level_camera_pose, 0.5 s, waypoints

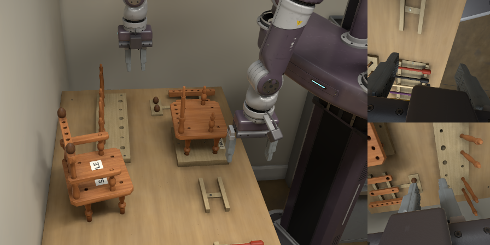R -103 682 1151, 1 100 -1, -99 1 -14, 31. L 204 721 818, -1 100 0, 99 1 13, 90. Base. Camera 925, 4 61 79, 100 -6 0
R474671538501600499401501486031 L551680455499600500599501513090 B500500500

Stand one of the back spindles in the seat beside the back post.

R441688574500600500401500486031
